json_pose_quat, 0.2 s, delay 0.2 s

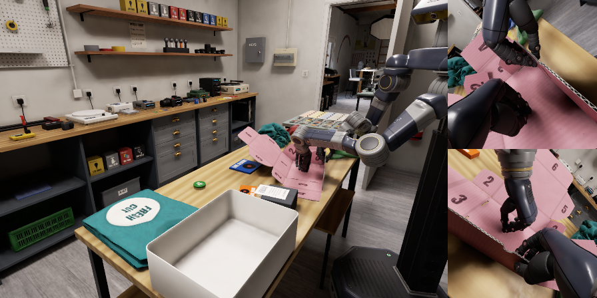R 372 -94 860, -1 0 -100, 98 -21 -1, 0, tips 17 38 123, 27 50 124, 4 51 124, -12 51 121, -27 50 109. L 466 -56 817, 1 -1 -100, 32 95 -1, 0, tips 13 -42 121, 24 -48 124, 3 -49 124, -12 -51 122, -27 -53 110. Base. Camera 663 1150 1336, 16 -93 -33, -99 -17 -1
{"right": {"position": [0.372, -0.094, 0.860], "rotation": [0.003, -0.778, -0.628, 0.002], "gripper": 0.000, "thumb": [0.017, 0.038, 0.123], "index": [0.027, 0.050, 0.124], "middle": [0.004, 0.051, 0.124], "ring": [-0.012, 0.051, 0.121], "little": [-0.027, 0.050, 0.109]}, "left": {"position": [0.466, -0.056, 0.817], "rotation": [0.003, 0.164, 0.986, -0.003], "gripper": 0.000, "thumb": [0.013, -0.042, 0.121], "index": [0.024, -0.048, 0.124], "middle": [0.003, -0.049, 0.124], "ring": [-0.012, -0.051, 0.122], "little": [-0.027, -0.053, 0.110]}, "base": [0.000, 0.000, 0.000]}

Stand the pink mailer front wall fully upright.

{"right": {"position": [0.371, -0.081, 0.854], "rotation": [0.003, -0.756, -0.655, -0.002], "thumb": [0.018, 0.066, 0.111], "index": [0.019, 0.035, 0.117], "middle": [0.005, 0.046, 0.121], "ring": [-0.012, 0.050, 0.120], "little": [-0.027, 0.049, 0.108]}, "left": {"position": [0.462, -0.037, 0.811], "rotation": [0.000, 0.130, 0.991, -0.002], "thumb": [0.012, -0.041, 0.121], "index": [0.024, -0.050, 0.125], "middle": [0.003, -0.052, 0.126]}, "base": [0.006, 0.014, -0.067]}
